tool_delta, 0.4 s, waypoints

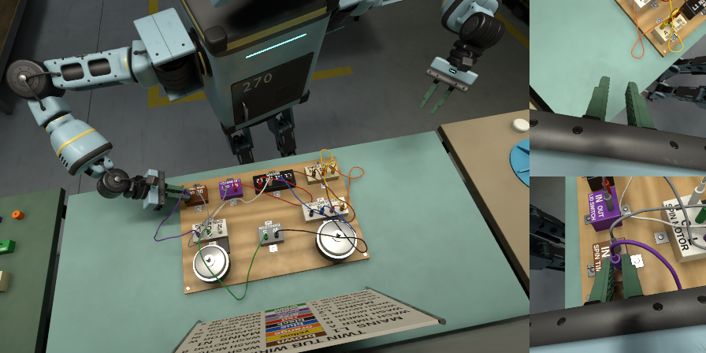R -289 853 406, 75 65 13, 18 0 -98, 12. L 429 685 583, -38 82 -43, -74 1 67, 23. Base. Camera 916, -4 88 48, 100 5 0

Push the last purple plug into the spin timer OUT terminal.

R489500510500498500489 L500500500499500501500 B500500500
